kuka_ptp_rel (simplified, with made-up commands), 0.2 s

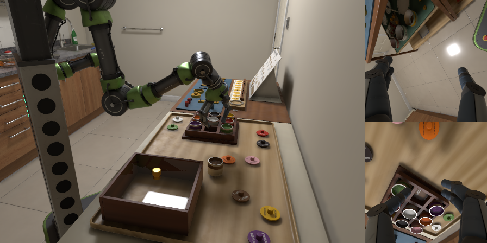R joints 44 1 120 22 -87 151, 412 -478 113, 1 1 -100, -99 15 -1, 60, tips 0 -39 145, 12 38 147, -12 38 146. L joints -1 -35 139 0 -109 1, 307 218 56, 57 0 -82, -82 0 -57, 126, tips 0 75 145, 12 -74 147, -12 -74 147. Torso joints 642. Base. Camera -215 -1165 510, 52 75 -40, 82 -57 1

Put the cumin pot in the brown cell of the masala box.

R: PTP_REL {A1 6.80, A2 1.17, A3 -0.78, A4 1.69, A5 -1.42, A6 -2.23}
R: GRIP(60.7)
